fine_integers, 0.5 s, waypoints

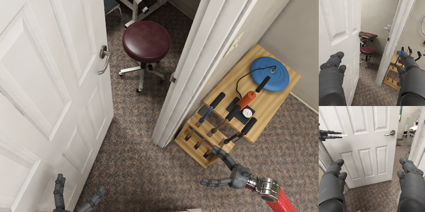R 425 -32 957, 46 87 -17, 88 -48 -9, 126, tips 18 -74 147, 18 74 147, -18 74 147, -18 -74 147. L 363 455 1019, 93 -32 -16, -31 -94 12, 126, tips 18 74 147, 18 -74 147, -18 -74 147, -18 74 147. Camera 257 316 1891, 41 -15 -90, -6 -99 14
42539,-3230,95677,-17359,-9466,-13797,12610,1842,-7382,14668,1842,7363,14674,-1842,7363,14674,-1842,-7363,14674,36251,45457,101857,21783,-2338,18241,12610,1842,7401,14657,1842,-7410,14653,-1842,-7410,14653,-1842,7409,14653

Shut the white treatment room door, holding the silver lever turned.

42521,-3307,95323,-17370,-9467,-13782,12610,1842,-7381,14669,1842,7362,14674,-1842,7362,14674,-1842,-7362,14675,36998,43959,103363,21933,-3484,16261,11727,1842,6504,14663,1842,-6509,14661,-1842,-6509,14661,-1842,6508,14661
